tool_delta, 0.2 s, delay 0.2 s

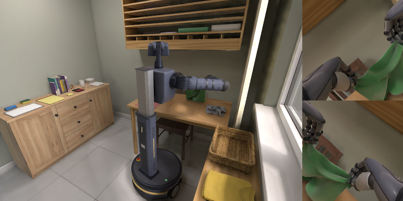R 585 518 1645, 10 88 45, 20 -47 86, 2, tips 15 42 124, 21 61 125, 4 56 128, -13 50 121, -28 52 109. L 415 517 1741, 30 88 35, -57 47 -67, 0, tips 14 -38 125, 21 -52 126, 4 -51 126, -13 -47 122, -28 -49 109. Base. Camera 788, -1 39 92, 100 3 0

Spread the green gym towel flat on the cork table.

R501535458486499500498t504531484i499486495m501484492r500500500l500500500 L492467457515499499500t506465483i498522490m501510495r500500500l500499500 B500500500
